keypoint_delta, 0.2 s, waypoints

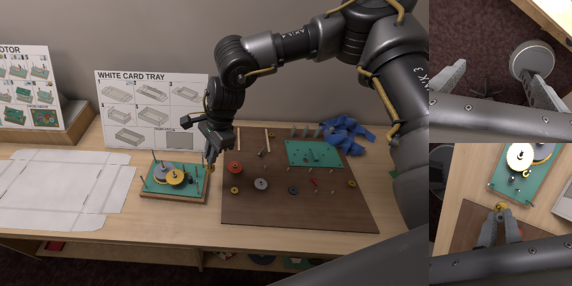R -13 477 370, -18 98 -12, -51 1 86, 14. L -510 340 23, 0 100 0, 96 0 29, 110. Base. Head -17 48. Camera 652, 0 75 67, 100 0 0

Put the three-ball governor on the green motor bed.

R462498515489501518507500497 L500500500500500500500500500 B500500500 E500500
